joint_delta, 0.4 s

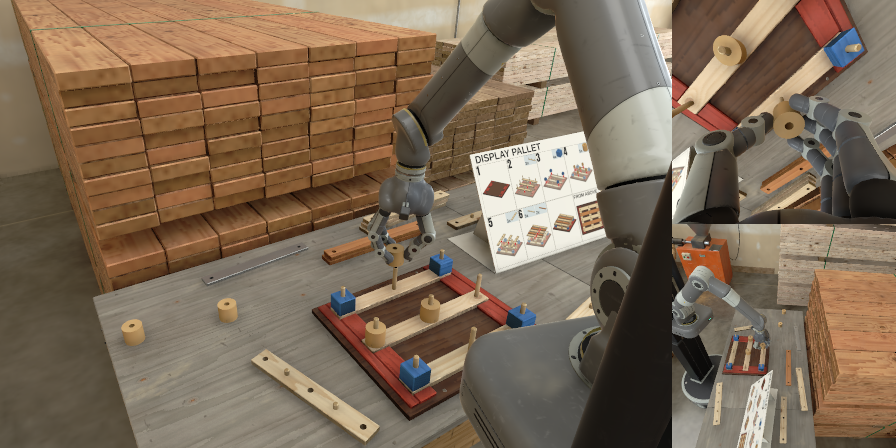R joints 5 36 16 105 -21 44 -60, 601 87 132, 3 7 -100, 44 90 7, 34, tips 0 -25 175, 30 15 175, 0 32 180, -30 16 176. Torso joints 855. Base. Camera -261 429 701, 85 -20 -48, -23 -97 0

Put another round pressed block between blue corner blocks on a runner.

R500504497500498495501485t500513496i500500500m500477494r500500500 B500500500
